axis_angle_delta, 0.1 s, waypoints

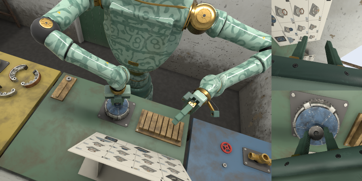R 379 -5 90, 1 0 -100, -38 93 0, 33. L 456 256 260, 84 -51 -17, 15 -8 99, 44. Base. Camera 742 126 807, -54 -8 -84, -29 95 10

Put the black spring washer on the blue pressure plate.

right position: 0.0 0.0 -0.3; rotation: -0.01 0.09 -1.00 0.9; gripper: 2.9
left position: 0.1 0.0 0.0; rotation: -0.06 1.00 -0.03 0.2
base: 0.0 0.0 0.0
